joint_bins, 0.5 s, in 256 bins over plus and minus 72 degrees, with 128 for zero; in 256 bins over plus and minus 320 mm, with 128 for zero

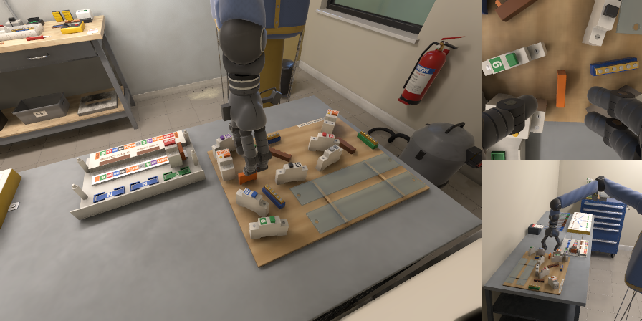R joints 102 27 -114 97 -69 5 139, 805 -114 961, 5 1 -100, 94 34 5, 52, tips 0 -38 177, 15 37 178, -15 37 178. Torso joints 763. Base. Camera 1186 -134 1337, -70 1 -71, 5 100 -3

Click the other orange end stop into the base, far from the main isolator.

123 127 125 125 133 125 126 39 128 130 128 128 126 128 128 126 128 128 128 128 128
